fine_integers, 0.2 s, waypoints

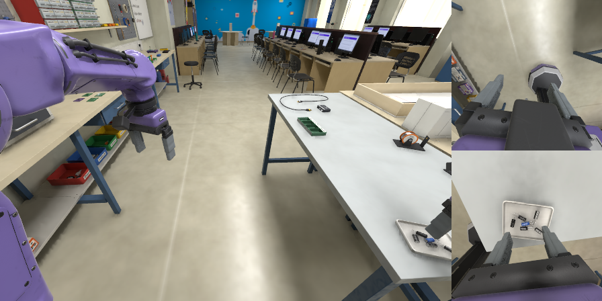R 552 -400 68, 0 0 -100, 41 -91 0, 62. L 460 365 183, 0 0 -100, 0 -100 0, 94. Base. Camera 133 30 488, 76 28 -58, 34 -94 0
55165,-39967,6758,-30716,-6526,8,6200,45981,36497,18329,-31415,5,-8,9400,0,0,0

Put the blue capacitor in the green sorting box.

55933,-39154,4758,-29207,-7243,-5315,2700,45968,36544,18300,-31416,4,-8,9400,34,0,8
